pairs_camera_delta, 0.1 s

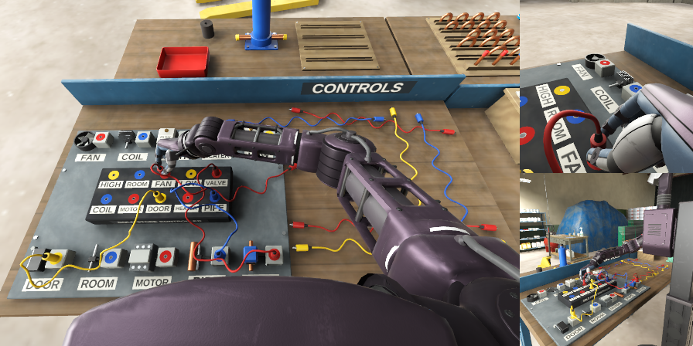R -249 -11 605, -45 72 53, -67 -66 34, 4, tips 14 27 104, 14 50 105, 6 38 53, -8 36 47, -18 35 43. Base. Head 0 62. Camera 608, 0 -47 -88

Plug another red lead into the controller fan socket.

position x=+1 y=+0 z=-2 grip=-4 thumb thumb_x=-1 thumb_y=+0 thumb_z=+0 index index_x=+0 index_y=-1 index_z=+0 middle middle_x=+0 middle_y=+0 middle_z=+0 ring ring_x=+0 ring_y=+0 ring_z=+0 little little_x=+0 little_y=+0 little_z=+0 | head pan=+0.1 tilt=-0.1
